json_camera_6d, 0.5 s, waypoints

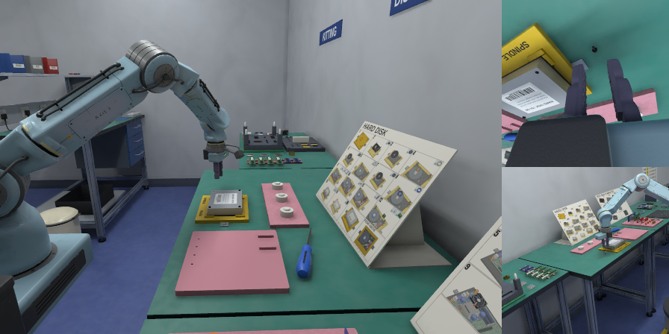R -118 29 1050, 1 96 28, 24 -28 93, 22. Base. Camera 1219, 0 -96 -29
{"arm": {"position": [-0.118, 0.029, 1.050], "rotation": [-0.970, -0.056, 0.238, 0.244, -0.279, 0.929], "gripper": 0.022}, "base": [0.000, 0.000, 0.000]}

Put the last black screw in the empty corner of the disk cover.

{"arm": {"position": [-0.126, 0.064, 1.057], "rotation": [-1.000, 0.021, -0.020, -0.026, -0.287, 0.958], "gripper": 0.022}, "base": [0.000, 0.000, 0.000]}
